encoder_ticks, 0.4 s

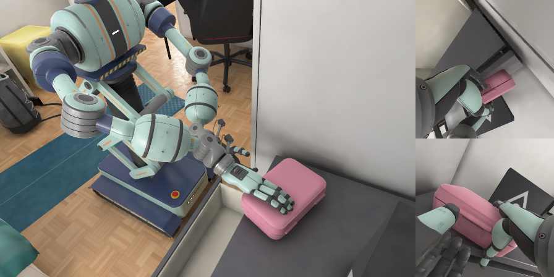R joints 88 28 -119 67 20 -40 107, 793 -230 734, 44 -1 -90, 88 -20 44, 96, tips -1 -6 120, 22 144 94, 6 149 95, -10 145 92. L joints 63 -7 -96 54 -29 -48 -69, 715 -149 771, 83 -23 51, -48 18 86, 44, tips 15 -17 124, 21 -76 125, 4 -76 125, -12 -76 121. Torso joints 243. Camera 923 -615 1385, -43 57 -70, 85 51 -10
3053,2365,699,2807,2275,1595,3268,96,-1,-6,120,22,144,94,6,149,95,-10,145,92,2762,1971,952,2659,1714,1497,1261,44,15,-17,124,21,-76,125,4,-76,125,-12,-76,121,243

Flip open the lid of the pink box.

3084,2384,688,2868,2346,1574,3227,96,0,-9,119,21,131,107,5,134,107,-12,132,103,2762,1968,952,2652,1712,1500,1264,43,15,-17,124,21,-76,126,4,-76,125,-12,-76,121,242
